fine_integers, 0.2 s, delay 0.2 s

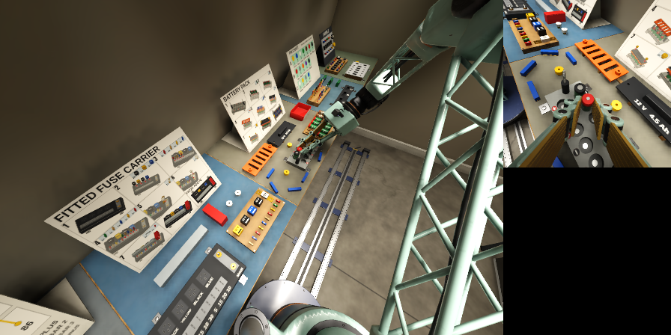R 664 367 906, -53 45 -72, 64 77 1, 25. Base. Camera 41 252 1513, 50 34 -80, 57 -82 0
66406,36679,90595,-8044,-22595,-3404,2459,0,0,0

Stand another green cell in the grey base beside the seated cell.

66432,36673,90604,-8058,-22604,-3412,3958,-18,0,0
